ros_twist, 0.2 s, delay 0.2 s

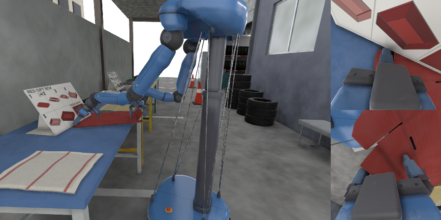R 448 -102 820, 0 -1 -100, 97 25 -1, 94. L 736 232 827, 55 33 -77, 51 -86 0, 0. Base. Camera -207 1075 1232, 33 -91 -26, -94 -35 3

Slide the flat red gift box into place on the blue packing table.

right_twist: {linear: {x: 0.032, y: -0.037, z: -0.001}, angular: {x: 0.01, y: 0.01, z: -0.59}}
right_gripper: {position: 0.094}
left_twist: {linear: {x: 0.000, y: 0.000, z: 0.000}, angular: {x: 0.00, y: 0.00, z: 0.00}}
left_gripper: {position: 0.000}
cmd_vel: {linear: {x: 0.000, y: 0.000}, angular: {z: 0.00}}
